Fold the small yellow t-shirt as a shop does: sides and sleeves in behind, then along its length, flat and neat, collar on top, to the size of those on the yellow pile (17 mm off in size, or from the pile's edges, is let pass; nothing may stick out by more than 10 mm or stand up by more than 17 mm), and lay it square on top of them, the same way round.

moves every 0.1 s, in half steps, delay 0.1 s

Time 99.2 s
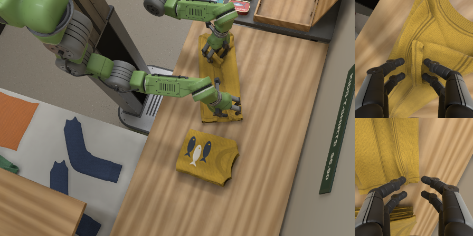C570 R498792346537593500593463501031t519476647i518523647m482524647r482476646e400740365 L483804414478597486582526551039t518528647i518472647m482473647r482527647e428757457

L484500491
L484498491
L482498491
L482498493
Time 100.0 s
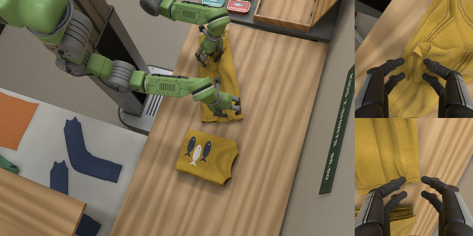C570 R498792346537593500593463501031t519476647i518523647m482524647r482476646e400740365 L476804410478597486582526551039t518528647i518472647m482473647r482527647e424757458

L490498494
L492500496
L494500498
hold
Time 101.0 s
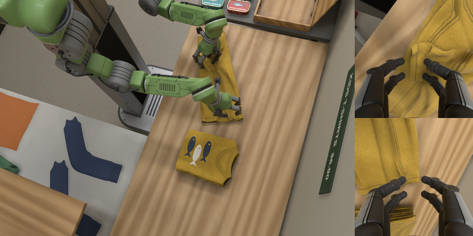C570 R498792346537593500593463501031t519476647i518523647m482524647r482476646e400740365 L474803408478597486582526551039t518528647i518472647m482473647r482527647e424757458

L502472504
L502468502502500498500
L500466502504500496500
L496468502506500490500
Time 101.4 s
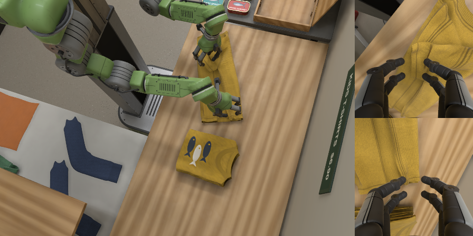C570 R498792346537593500593463501031t519476647i518523647m482524647r482476646e400740365 L475797409479597487582524551039t518528647i518472647m482473647r482527647e425756457

L494468502509500484500
L490470502513500480500
L490472500517500473500
L490476500519500469500
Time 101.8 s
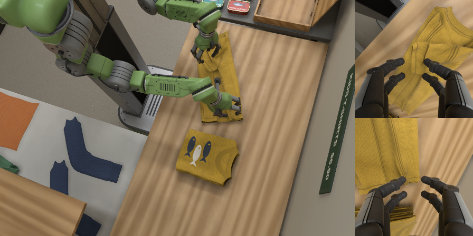C570 R498792346537593500593463501031t519476647i518523647m482524647r482476646e400740365 L474790410495600497585506553039t518528647i518472647m482473647r482527647e422754459

L490478500519500471500
L490484500515500476500
L492488500511500482500
L494494500506500490500
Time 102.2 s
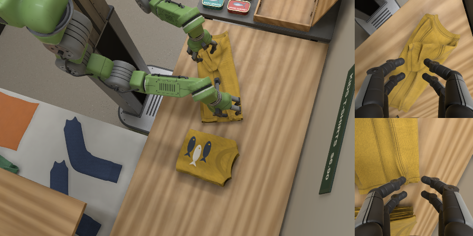C570 R498792346537593500593463501031t519476647i518523647m482524647r482476646e400740365 L473786410513599507584485552039t518528647i518472647m482473647r482527647e419754460

L498498500
hold
hold
L500504506498500504500
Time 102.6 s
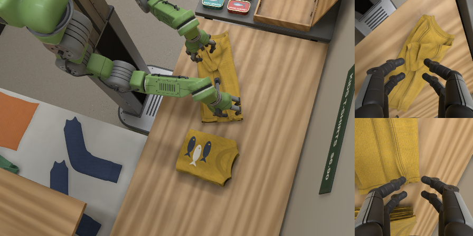C570 R498792346537593500593463501031t519476647i518523647m482524647r482476646e400740365 L473786410515598509584482552039t518528647i518472647m482473647r482527647e419754460

L504510510496502506500t500499500i500501500m500501500r500499500
L508514514496502508500
L511518516494502510500
L511522518494502510500t500498500i500502500m500501500r500499500
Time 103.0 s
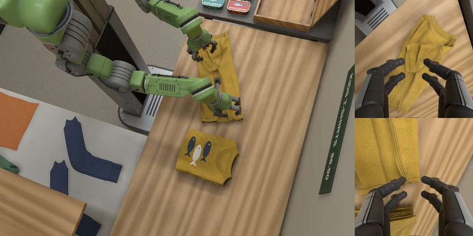C570 R498792346537593500593463501031t519476647i518523647m482524647r482476646e400740365 L474789412510599507585488552038t518527647i518473647m482473647r482527647e419755461

L511524518494502510500t500499500m500502500
L509526518494502510500t500495498i500507498m500507498r500493498
L508528514494502508500t500498500i500502500m500502500r500497500
L506528512496502506500t500496499i500505499m500505499r500495499
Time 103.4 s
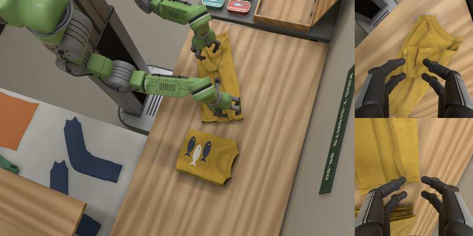C570 R498792346537593500593463501031t519476647i518523647m482524647r482476646e400740365 L476794415502600502586497550031t518524646i518477646m482477646r482523646e419756461

L504528508498502504500t500500501i500499501m500499501r500501501
L502528506m500499500
L500530504i500500501m500499500r500500501
L500528502i500499500r500501500
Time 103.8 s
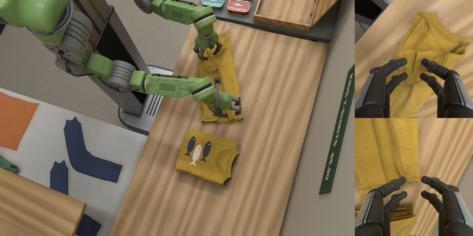C570 R498792346537593500593463501031t519476647i518523647m482524647r482476646e400740365 L477801417499600500587500549030t518523647i518477647m482477647r482523647e418757462

L500524502498500500500t500499500i500500499r500500499
L498520502
L498514500
L498506500
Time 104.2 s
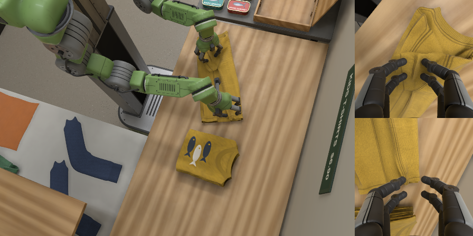C570 R498792346537593500593463501031t519476647i518523647m482524647r482476646e400740365 L477806417499600500587501550029t518523647i518477646m482478646r482523646e417757462

Lr500500501
Li500500501
hold
Lt500498500i500502500m500502500r500498500
Lt500496499i500505499m500505499r500494499
Lt500491497i500512496m500512496r500487496
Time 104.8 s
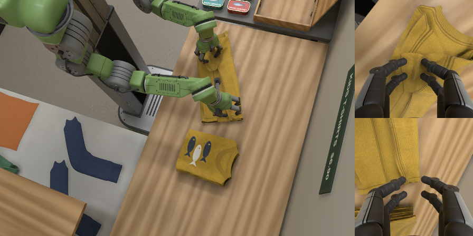C570 R498792346537593500593463501031t519476647i518523647m482524647r482476646e400740365 L477807417499600500587501549026t518521647i518479646m482479646r482521647e417757462

Lt500488496i500516495m500516495r500483494
Lt500489496i500514495m500514495r500486494
Lt500494499m500508498r500492498
Li500502500m500503500r500497500
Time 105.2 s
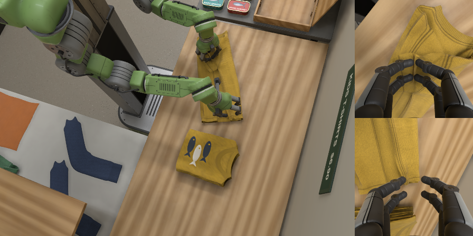C570 R498792346537593500593463501031t519476647i518523647m482524647r482476646e400740365 L477807417499600500587501549001t518509644i518493643m482492643r482508644e417757462

Lt500499501i500501501r500498501
Lt500498500i500502500m500504499r500496499
Lt500496499i500505499m500506498r500494498
Lt500494498i500507498m500508497r500492497
Lt500490496i500513495m500514494r500486494
Lt500487494i500516492m500518491r500482491
Lt500482490i500524486m500525486r500475486
Lt500478488i500528482m500529482r500471482
Lt500475485i500532478m500534478r500467478
Li500533477m500534477r500466477
Lt500475484i500534476m500534476r500466476
Lm500534476
Lr500466476
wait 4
Lm500532477
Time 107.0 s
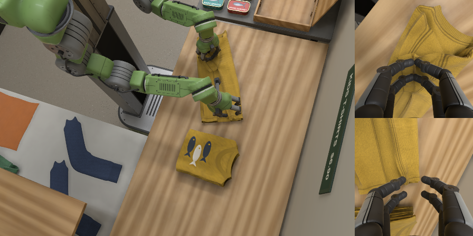C570 R498792346537593500593463501031t519476647i518523647m482524647r482476646e400740365 L477807417499600500587501549000t518508644i518493644m482495643r482504643e417757462

L498498502
L500494502
L504490502
L506486502500502500500
L508482504
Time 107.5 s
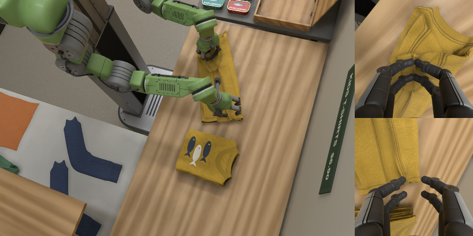C570 R498792346537593500593463501031t519476647i518523647m482524647r482476646e400740365 L478805417499600500587501549000t518508644i518493644m482495643r482504643e418757462

L508480504500502500500
L508480504500504500500
L508480504
L506484504
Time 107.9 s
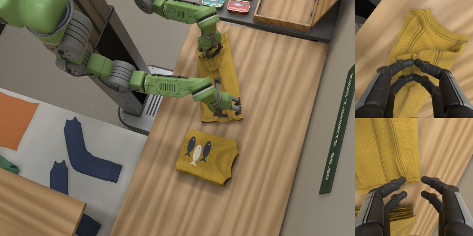C570 R498792346537593500593463501031t519476647i518523647m482524647r482476646e400740365 L481800418499600500588501547000t518508644i518493643m482495643r482504643e420757461

L504488504
L502492502502502500500
hold
L500498500
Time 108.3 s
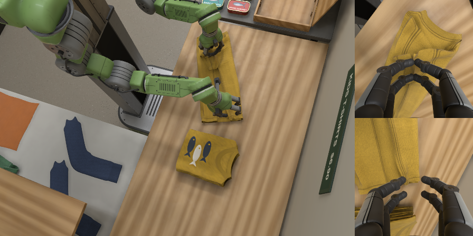C570 R498792346537593500593463501031t519476647i518523647m482524647r482476646e400740365 L481799418499600500589501546000t518508644i518493643m482495643r482504643e421757460

hold
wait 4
L502496502500500498500
L506492502500502496500
L510486504502504496500
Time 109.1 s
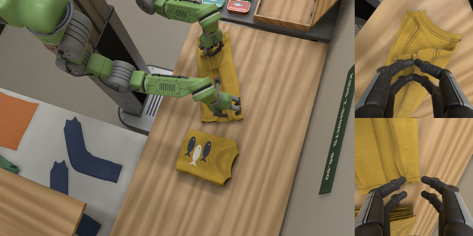C570 R498792346537593500593463501031t519476647i518523647m482524647r482476646e400740365 L482798418500600501589500546000t518508644i518493643m482495643r482504643e421756460

L514482504502504494500
L518480503504506492500
L520480503504506492500
L522480503504506494500
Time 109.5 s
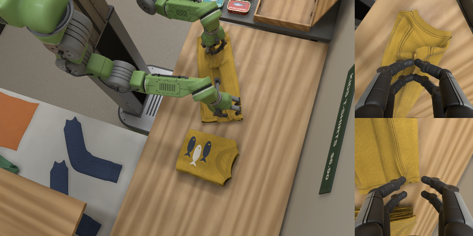C570 R498792346537593500593463501031t519476647i518523647m482524647r482476646e400740365 L486795419505600503590494543000t518508644i518493643m482495643r482504643e423756459

L522480503502506494500
L522482503502508492500
L522482503504508492500
L524482503504506494500
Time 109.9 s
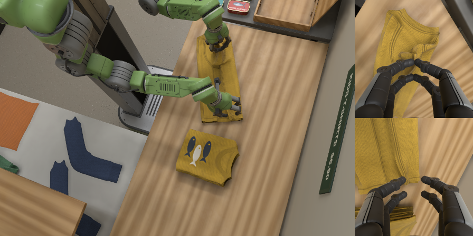C570 R498792346537593500593463501031t519476647i518523647m482524647r482476646e400740365 L491791419510599504592489538000t518508644i518493643m482495643r482504643e425755457

L524484501502506494500
L524484501502508494500
L524484503502508494500
L524484503502508494500
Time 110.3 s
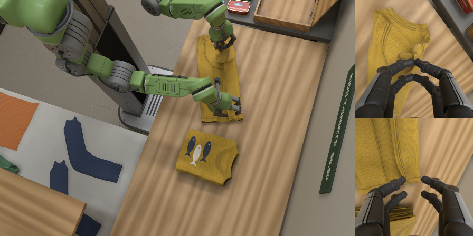C570 R498792346537593500593463501031t519476647i518523647m482524647r482476646e400740365 L497788420514599505593485532000t518508644i518493643m482495643r482504643e428754455

L524484503502508494500
L524486501502508494500
L526486501502508494500
L526488501502508494500
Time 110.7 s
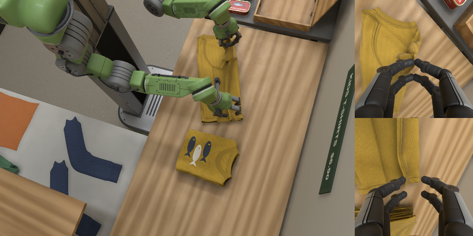C570 R498792346537593500593463501031t519476647i518523647m482524647r482476646e400740365 L503785420519598505594481527000t518507644i518493643m482495643r482504643e431754454

L526488501502508494500
L524488501500508496500
L520490501500508496500
L516492501500506496500
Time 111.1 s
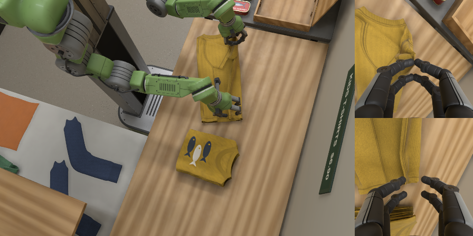C570 R498792346537593500593463501031t519476647i518523647m482524647r482476646e400740365 L509782420522597505595478521000t518507644i518493643m482495643r482504643e434753453

L512494502500504498500
hold
hold
hold
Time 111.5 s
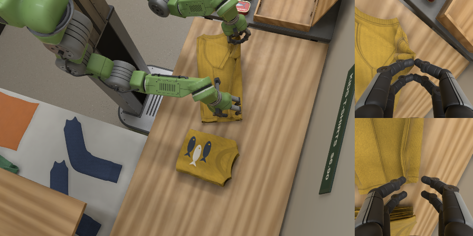C570 R498792346537593500593463501031t519476647i518523647m482524647r482476646e400740365 L511782420523597504595476518000t518507644i518493644m482495643r482504643e435753452

hold
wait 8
L502502502
L508508502
L512514504500500502500
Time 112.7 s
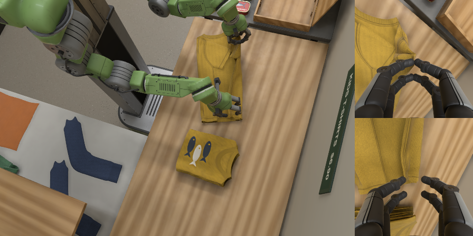C570 R498792346537593500593463501031t519476647i518523647m482524647r482476646e400740365 L512783420523597505595476518000t518507644i518493644m482495643r482504643e436753452

L512516504500500504500
L510514504498500504500
L504508504498500504500
L492502502498500506500
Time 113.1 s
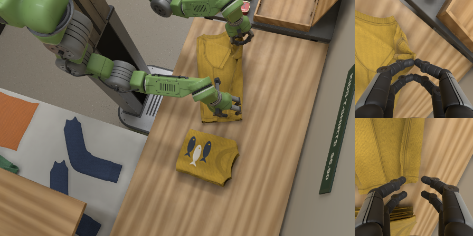C570 R498792346537593500593463501031t519476647i518523647m482524647r482476646e400740365 L514786421520598504596480519000t518507644i518493644m482495643r482504643e438752452

L482498501498498506500
L474496501498494508500
L468496501498492510500
L466496503498492510500
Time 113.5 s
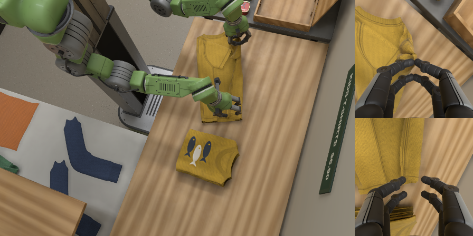C570 R498792346537593500593463501031t519476647i518523647m482524647r482476646e400740365 L509785421514599503596486522000t518507644i518493644m482495643r482504643e437752452

L468498503498492510500
L472500501498492510500
L474504499496492510500
L474506499496492510500
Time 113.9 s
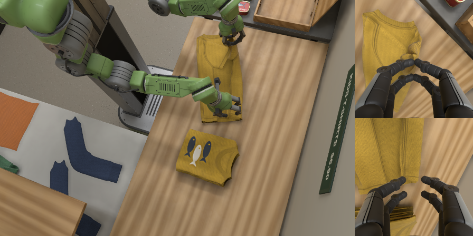C570 R498792346537593500593463501031t519476647i518523647m482524647r482476646e400740365 L502786421505600501596494529000t519507644i518493644m482495643r482504643e435752453

L474508501496490510500
L476510501496490510500
L476512501496490512500
L476514501496490512500
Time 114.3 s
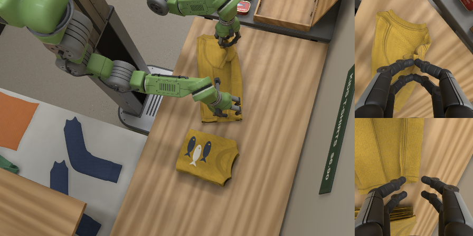C570 R498792346537593500593463501031t519476647i518523647m482524647r482476646e400740365 L497788421498600499594502535000t519507644i518493644m482495643r482504643e434752454

L476514501496490510500
L476514501496490510500
L478512501496492510500
L480514501496492508500
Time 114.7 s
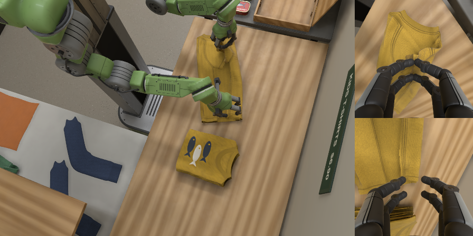C570 R498792346537593500593463501031t519476647i518523647m482524647r482476646e400740365 L492792421490599496590511542000t519507644i518493643m482495643r482504643e432752455

L480516501496492508500
L480516501496494508500
L480518501496494508500
L482518501496494506500
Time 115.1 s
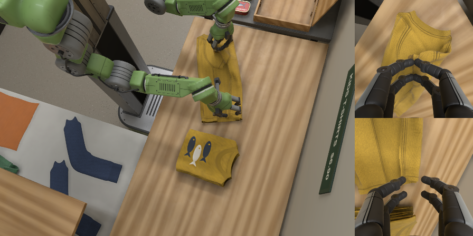C570 R498792346537593500593463501031t519476647i518523647m482524647r482476646e400740365 L488795421485599493587517546000t519507644i518493643m482495643r482504643e430754456

L486516498496494506500
L488512498496496504500
L492508500498498502500
L494504500
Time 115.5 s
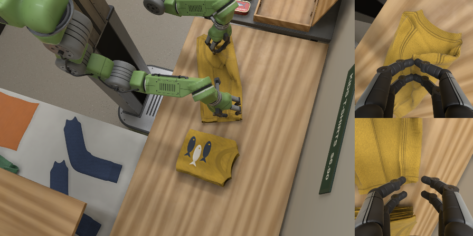C570 R498792346537593500593463501031t519476647i518523647m482524647r482476646e400740365 L486798420482598490585521548000t519507644i518493643m482495643r482504643e429755457

hold
hold
Le500478500
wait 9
Li500534477
hold
L496496500
L494492500
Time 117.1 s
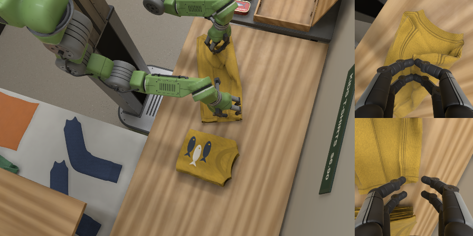C570 R498792346537593500593463501031t519476647i518523647m482524647r482476646e400740365 L486798420482598490585521548000t519508644i518493643m482495643r482504643e429755457

L490488500
L486484498500500498500
L484484499502500498500
L486488498502500498500
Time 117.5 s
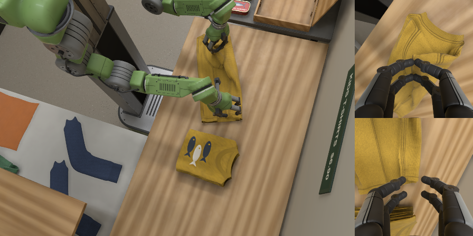C570 R498792346537593500593463501031t519476647i518523647m482524647r482476646e400740365 L483795420483598491585519548000t519508644i518493643m482495643r482504643e427754458

L492492500502500496500
L500500500
L504508500502500498500e502498500
L510514500502500498500e506498498
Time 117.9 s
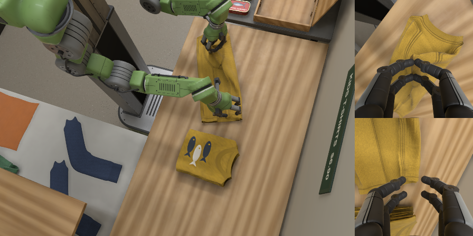C570 R498792346537593500593463501031t519476647i518523647m482524647r482476646e400740365 L483795420485599492586517549000t519508644i518493643m482495643r482504643e426754458

L514516502502500496500e506502498
L516518503e504504498
L514516502502500496500
L514514502502500494500
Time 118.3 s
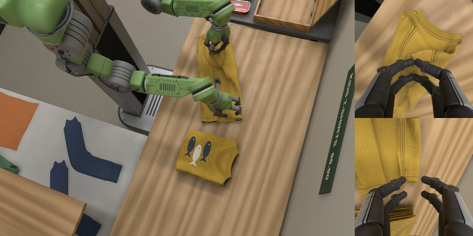C570 R498792346537593500593463501031t519476647i518523647m482524647r482476646e400740365 L487799420488599494586514549000t519508644i518493643m482495643r482504643e427754458

L514512502504500492500
L514512504504500492500
L514512504504500492500
L514510502504498492500
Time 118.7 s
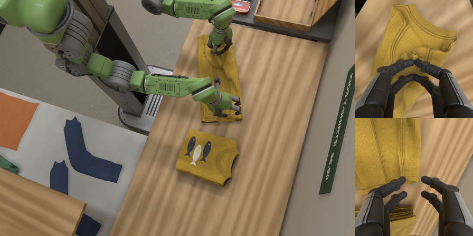C570 R498792346537593500593463501031t519476647i518523647m482524647r482476646e400740365 L490802420493600496587508549000t519508644i518493643m482495643r482504643e427755457

L514510502504500492500
L516508503504500492500
L516506503506500492500
L518506501506500490500
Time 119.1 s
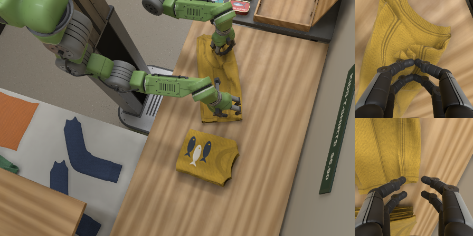C570 R498792346537593500593463501031t519476647i518523647m482524647r482476646e400740365 L494804421498600500587502549000t519508644i518493643m482495643r482504643e428755457

L518504501504500492500
L516504501504500492500
L512502502504500492500
L510500502
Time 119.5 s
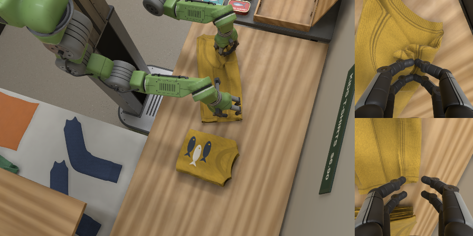C570 R498792346537593500593463501031t519476647i518523647m482524647r482476646e400740365 L498805421504600503587495549000t519508644i518493643m482495643r482504643e429755456

L506500502502500496500
L502500502
hold
hold
